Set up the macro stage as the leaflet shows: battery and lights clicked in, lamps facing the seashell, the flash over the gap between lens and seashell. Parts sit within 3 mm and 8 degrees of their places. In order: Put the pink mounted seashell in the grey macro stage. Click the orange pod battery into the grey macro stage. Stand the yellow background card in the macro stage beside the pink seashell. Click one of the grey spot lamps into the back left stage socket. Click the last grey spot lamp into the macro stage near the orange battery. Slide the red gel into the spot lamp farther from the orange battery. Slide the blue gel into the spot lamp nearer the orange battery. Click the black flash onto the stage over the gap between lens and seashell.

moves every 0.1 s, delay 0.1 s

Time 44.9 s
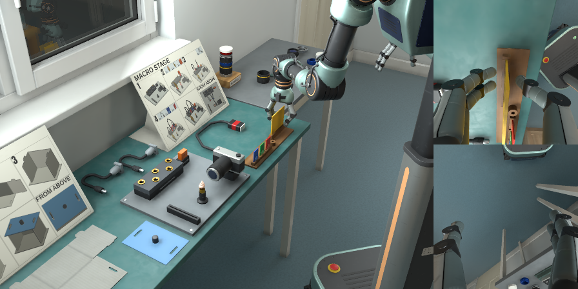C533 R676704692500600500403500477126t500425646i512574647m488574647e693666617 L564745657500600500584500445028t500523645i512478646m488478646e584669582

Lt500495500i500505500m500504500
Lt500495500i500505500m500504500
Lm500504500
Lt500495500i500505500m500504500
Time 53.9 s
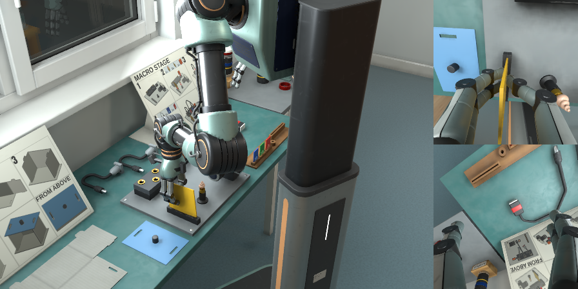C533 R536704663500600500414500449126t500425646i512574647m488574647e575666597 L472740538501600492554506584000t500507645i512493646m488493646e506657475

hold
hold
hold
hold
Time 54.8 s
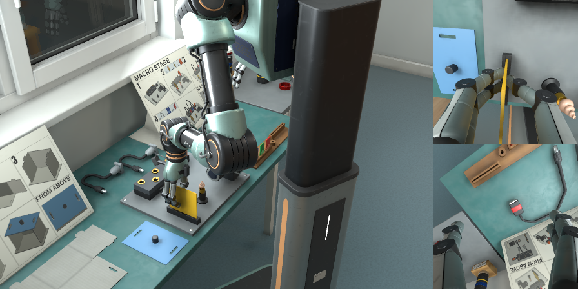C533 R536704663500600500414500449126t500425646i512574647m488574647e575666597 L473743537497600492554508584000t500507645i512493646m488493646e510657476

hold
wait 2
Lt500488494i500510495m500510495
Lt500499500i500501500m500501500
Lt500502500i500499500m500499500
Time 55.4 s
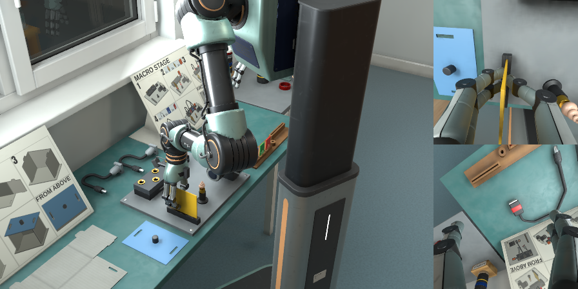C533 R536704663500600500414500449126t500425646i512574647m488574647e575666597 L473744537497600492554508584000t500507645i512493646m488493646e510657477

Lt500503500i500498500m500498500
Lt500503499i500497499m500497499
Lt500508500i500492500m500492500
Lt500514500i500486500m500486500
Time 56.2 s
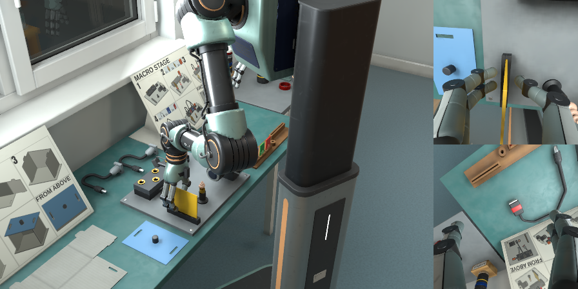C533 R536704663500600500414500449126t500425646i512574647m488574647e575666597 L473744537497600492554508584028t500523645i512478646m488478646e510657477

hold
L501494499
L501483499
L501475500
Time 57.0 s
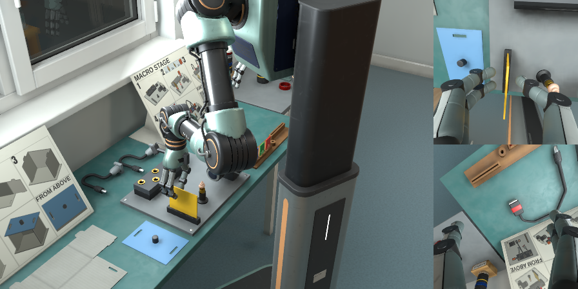C533 R536704663500600500414500449126t500425646i512574647m488574647e575666597 L473730537497600493554508584030t500524645i512477646m488478646e510654473

L481481513501501503500
L469490521501501504500
L460499527500500503500
L456508529500499502500
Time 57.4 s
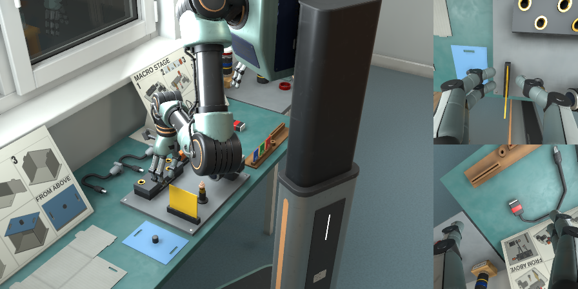C533 R536704663500600500414500449126t500425646i512574647m488574647e575666597 L463724544493600494554509584030t500524645i512477646m488478646e502657474

L457513529501498502500
L457515530501498501500
L459516529501498500500
L458516530502498500500
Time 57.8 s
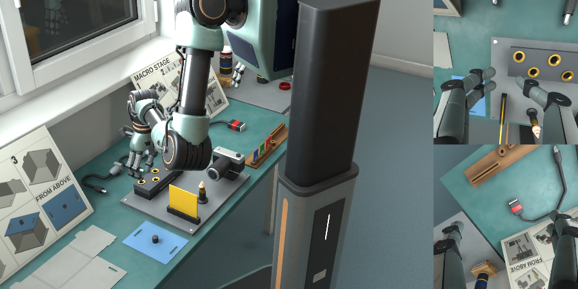C533 R536704663500600500414500449126t500425646i512574647m488574647e575666597 L444730557492599494552510585030t500524645i512477646m488478646e485664487

L457515530502498500500
L458514528502498499500
L457514528503497499500
L457514529504497500500
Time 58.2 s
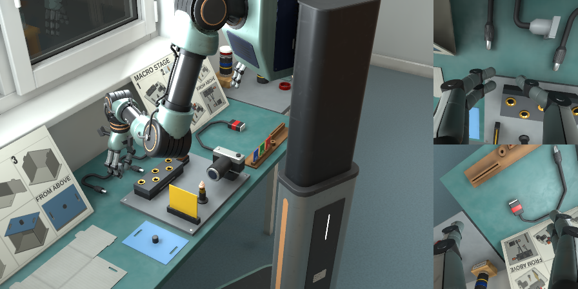C533 R536704663500600500414500449126t500425646i512574647m488574647e575666597 L426737570494600496549507587030t500524645i512477646m488478646e473666504

L457513529504497501500
L461511527504497501500
L467508524504497502500
L479504516503498502500
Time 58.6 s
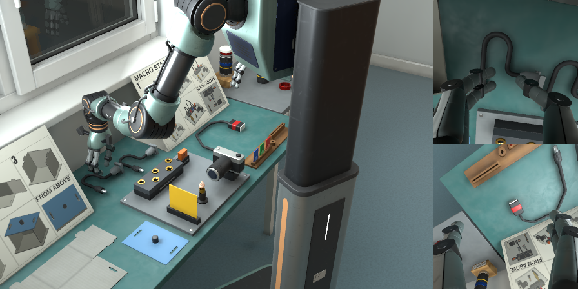C533 R536704663500600500414500449126t500425646i512574647m488574647e575666597 L407743583494600501545502589030t500524645i512477646m488478646e462664522

L492501507502499502500
hold
hold
L501498499
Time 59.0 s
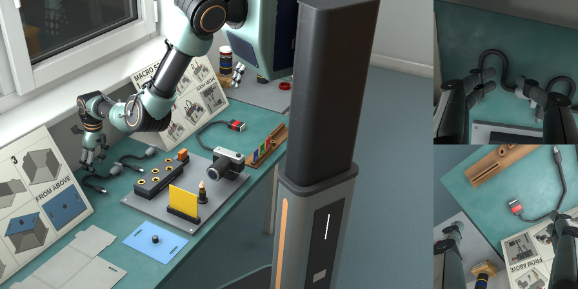C533 R536704663500600500414500449126t500425646i512574647m488574647e575666597 L403744586492600503543500590030t500524645i512477646m488478646e459662527

hold
L501500500
L502504498500504500500
L504508497500507500500
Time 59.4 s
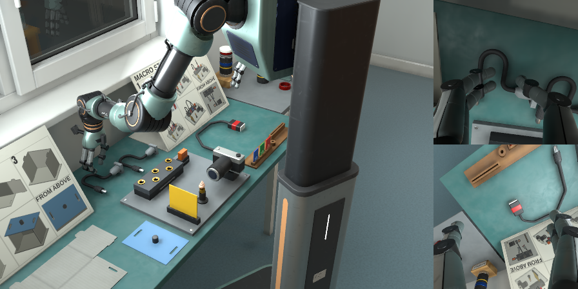C533 R536704663500600500414500449126t500425646i512574647m488574647e575666597 L403745586492600503544500590030t500524645i512477646m488478646e459662527

L505513496500508500500
L504516497501508500500
L502516497
L501514499
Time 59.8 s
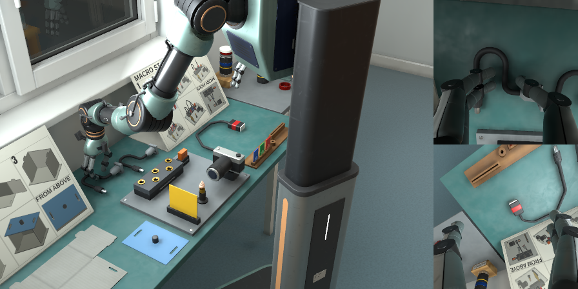C533 R536704663500600500414500449126t500425646i512574647m488574647e575666597 L405751585493600505554500584030t500524645i512477646m488478646e460663528

L501507500
hold
L502500499m500499501
hold
Lt500497500i500504500m500502501
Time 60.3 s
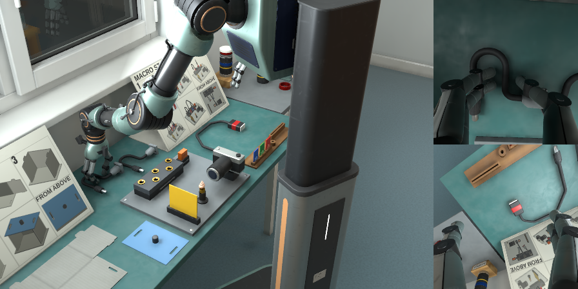C533 R536704663500600500414500449126t500425646i512574647m488574647e575666597 L405754585492600505554500584030t500524645i512477646m488478646e460662530

Lt500496500m500504500
Lt500496500i500505500
L502501499500500500500t500496500i500505500m500505500
Lt500496500i500505500
Lt500496500i500505500m500504500
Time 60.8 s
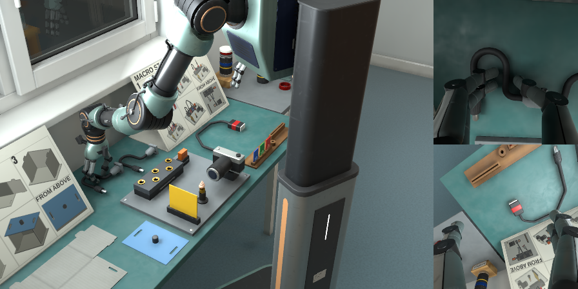C533 R536704663500600500414500449126t500425646i512574647m488574647e575666597 L405754585492600505554500584022t500520645i512482646m488480646e460662530

Lt500496500i500505500m500504500
Lt500496500i500505500m500504500
Lt500496500i500505500m500504500
Lt500496500i500505500m500504500
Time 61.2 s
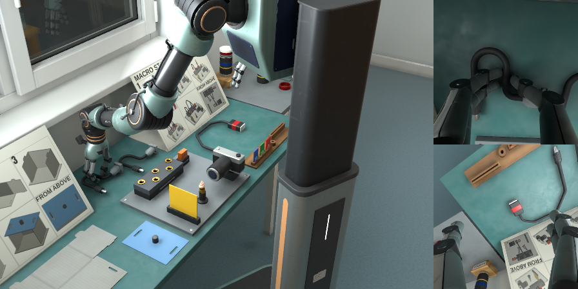C533 R536704663500600500414500449126t500425646i512574647m488574647e575666597 L405754585492600505554500584013t500515645i512487647m488483646e460662530

Lt500501500i500501500m500504500
Li500500499m500504500
Li500500499m500504500
hold
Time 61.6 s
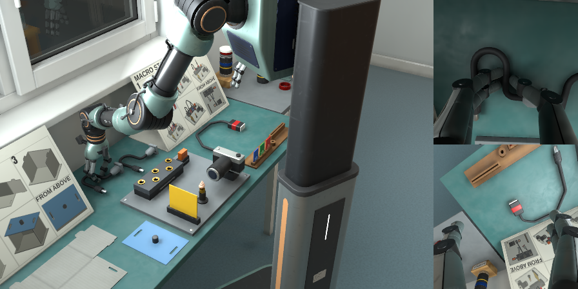C533 R536704663500600500414500449126t500425646i512574647m488574647e575666597 L405754585492600505554500584011t500515645i512488647m488486646e460662530

Lm500504501
hold
Lm500504500
Lm500505500
Lm500505500
Lm500505500
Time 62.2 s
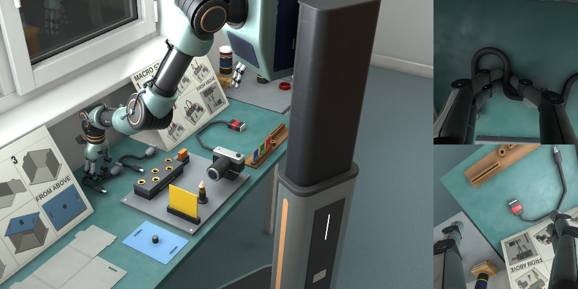C533 R536704663500600500414500449126t500425646i512574647m488574647e575666597 L405754585492600505554500584009t500515645i512488646m488491647e460662530

Lt500491497i500506498m500506498
Lt500481491i500514494m500513493
Lt500474486i500519491m500518490
Lt500476487m500518490
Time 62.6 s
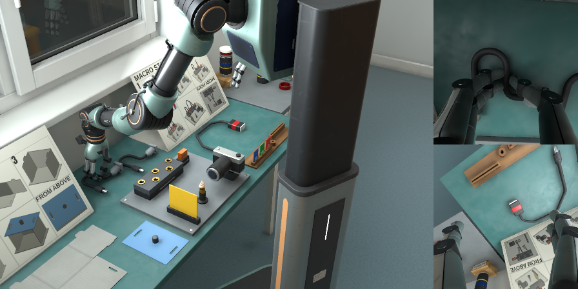C533 R536704663500600500414500449126t500425646i512574647m488574647e575666597 L405754585492600505554500584005t500513645i512490646m488492646e460662530

L501498500m500518491
L501492500i500518491
L501485499
L501481499
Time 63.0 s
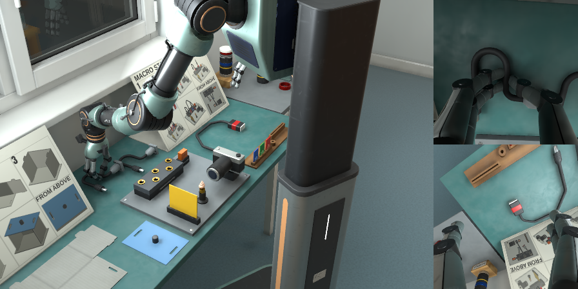C533 R536704663500600500414500449126t500425646i512574647m488574647e575666597 L405752585493600505554500584004t500512644i512491645m488493646e460662529

L501482499
L501489499
hold
hold
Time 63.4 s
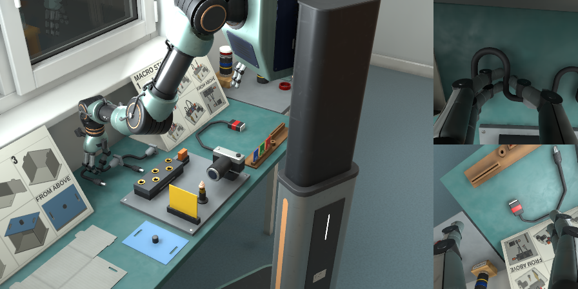C533 R536704663500600500414500449126t500425646i512574647m488574647e575666597 L405747585492600505554500584004t500512644i512491645m488493646e460663526

R495507497496508504500t500504500i500496500m500496500 L514495507505507498500
R490515494492516509500t500512500i500488500m500488500 L527491513510514497500
R488516492488520509500 L535487514514517497500
R487513490485522508500t500510499i500489499m500489499 L538484515517517497500
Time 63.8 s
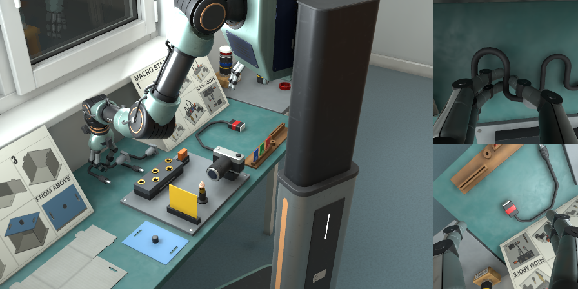C533 R533708662492599493408490463116t500433646i512566647m488566647e577667598 L412745589497599515565491576004t500512644i512491645m488493646e462664522

R485510488482522506500t500507499i500490499m500490499 L538481514518517496500
R485508486480521504500t500506500i500489500m500489500 L538479514518517496500
R486505486479520503500t500506500i500488500m500488500 L540478514519517497500
R488504486479520502500t500506500i500487500m500487500 L541479513519517497500
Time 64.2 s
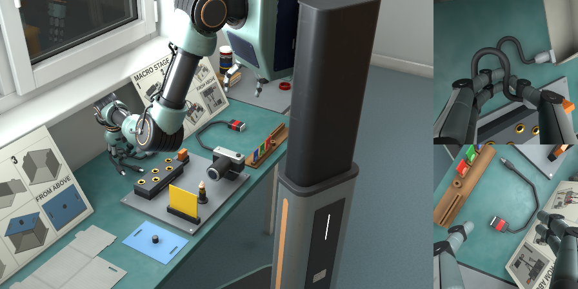C533 R526712656479593471403478499095t500442645i512553646m488553646e579665604 L429736596508591540580470552004t500512644i512491645m488493646e468666510

R489503486478519501500t500507500i500488500m500488500 L542479513519517496500
R490502486478518500500t500508500i500488500m500488500 L542479513519517497500
R489501486477519499500t500509500i500488500m500488500 L543480513519517497500
R489500486477518499500t500509500i500488500m500488500 L542482512519516497500
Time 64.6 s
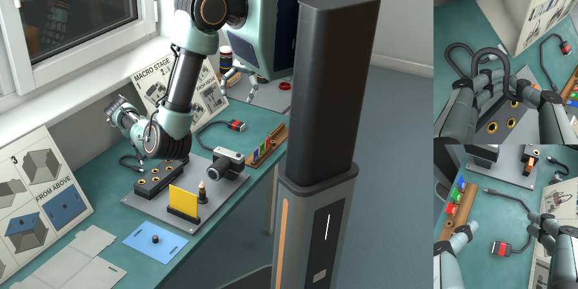C533 R520713649467580449407483533072t500450646i512539647m488539647e580664610 L448727602525577559588457519004t500512644i512491645m488493646e473666501

R490500486477517499500t500509500i500488500m500488500 L542482512520515498500
R490500486477517498500t500509500i500495500m500495500 L543482512520515498500
R489500484477516498500t500512500i500495500m500495500 L543483511520515498500
R488501483477515498500t500512500 L543483511521514497500
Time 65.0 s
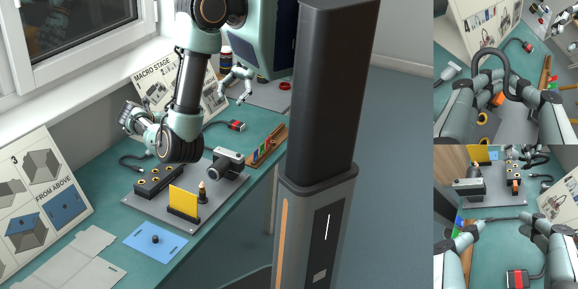C533 R515713643453560435420502559050t500461646i512528647m488528647e581662613 L466719607542556571587453486004t500512644i512491645m488493646e481667499

R488502482476515497500t500505500i500499500m500499500 L545484510522512497500
R486503481477515497500t500506499i500493499m500493499 L546484510523512497500
R485506480485510498500t500503500i500499500m500499500 L547485511523511497500
R486507481494504499500t500507499i500496499m500496499 L545485511522510498500
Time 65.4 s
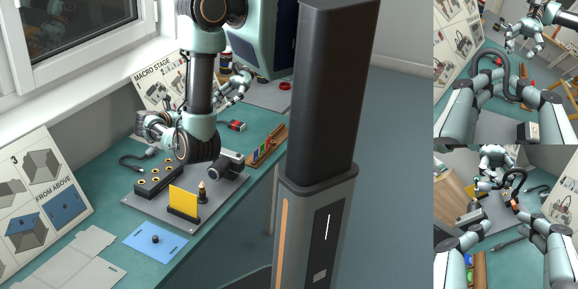C533 R507715634440538430435528571036t500471645i512523646m488523646e580663612 L489711613559526576579460453004t500512644i512491645m488493646e493670504

R490505487t500514497i500492498m500492498 L542486510520509498500
Rt500501500i500502500m500502500 L532489508516506499500
Ri500504501m500504501 L518493505509503500500
L506497501
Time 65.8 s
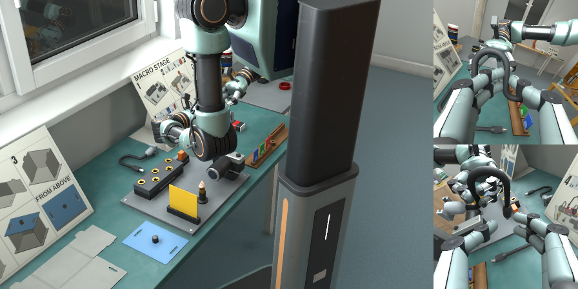C533 R504716631439537430436529571026t500478644i512521645m488521645e578663610 L502706617566508575573472438004t500512644i512491645m488493646e501670509

L501499499500501500500
hold
hold
hold
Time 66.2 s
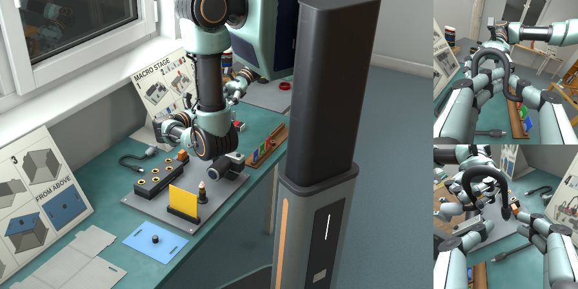C533 R505716631439537430436529571035t500474645i512525647m488525647e578663610 L503706617567507574573472437004t500512644i512491645m488493646e501670510

R501498499 L500500499t500478489m500519490
R502498499
hold
L500499499
R500499499
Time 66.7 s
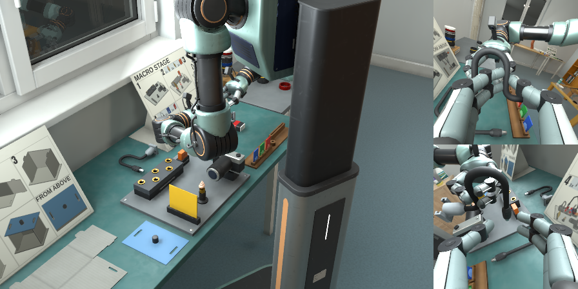C533 R505716631439537430436529571035t500474645i512525647m488525647e579664609 L503706617567507574573472437004t500512644i512491645m488493646e501670510

hold
R497501495499500500500
R491505489498501501500
R488507485499501502500
R488507485499501502500
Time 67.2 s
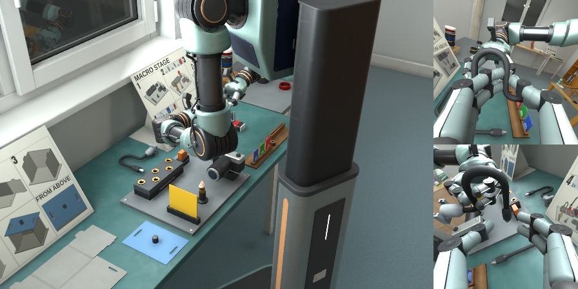C533 R503717629439536430436530571035t500474645i512525647m488525647e577663609 L503706617567507574573472437004t500512644i512491645m488493646e501670510

R489506487
R491504488
R494502491
R498501496
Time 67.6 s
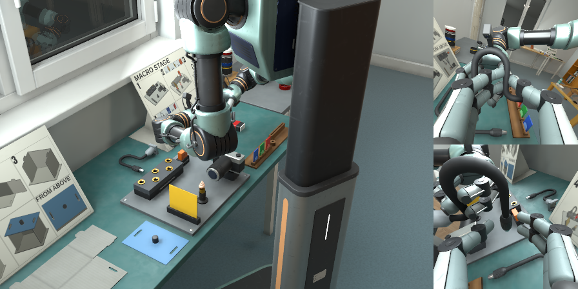C533 R498720623438534430436530571035t500473645i512525647m488525647e574664606 L503706617567507574573472437004t500512644i512491645m488493646e501670510

hold
hold
hold
Rt500504500i500495500m500495500
hold
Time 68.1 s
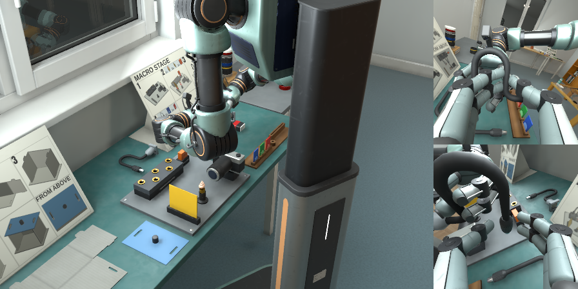C533 R497721623438534430436530571035t500474645i512525647m488525647e574663606 L503706617567507574573472437004t500512644i512491645m488493646e501670510

Rt500504500i500495500m500495500
Rt500504500i500495500m500495500
Rt500504500i500495500m500495500
Rt500504500i500495500m500495500
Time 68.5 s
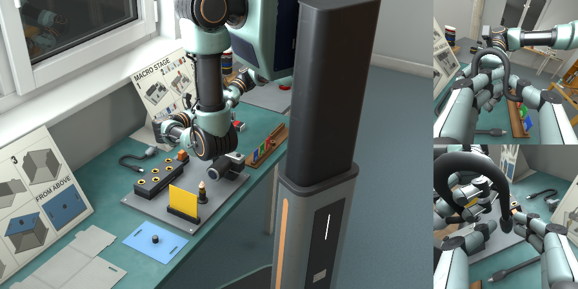C533 R497721623438534430436530571024t500479645i512519647m488519647e574663606 L503706617567507574573472437004t500512644i512491645m488493646e501670510

R500499499t500504500i500495500m500495500
Rt500504500i500495500m500495500
Rt500504501i500495500m500495500
Rt500501500i500499499m500499499
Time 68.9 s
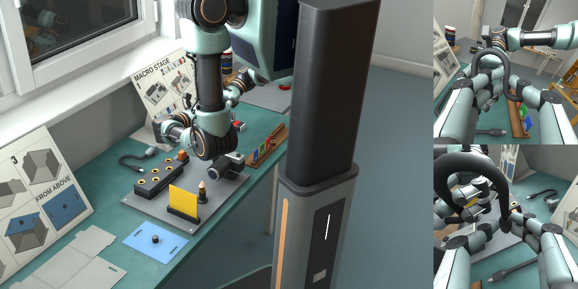C533 R497721623438534430436530571015t500483645i512515647m488515647e574663606 L503706616567507574573472437004t500512644i512491645m488493646e501670510

Rt500509496i500492497m500492497
Rt500519490i500485493m500485493
Rt500525487i500479491m500480491
Rt500523488i500480491
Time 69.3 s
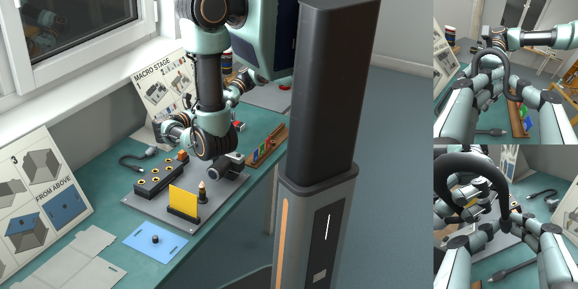C533 R497721623438534430436530571012t500485645i512514646m488513646e574663606 L503706617567507574573472437004t500512644i512491645m488493646e501670510

Rt500523488i500480491m500480491
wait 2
Lt500489495i500510496m500510496
Lt500499500i500501500m500501500
Lt500501500i500499500m500499500
Lt500502500i500497500m500497500
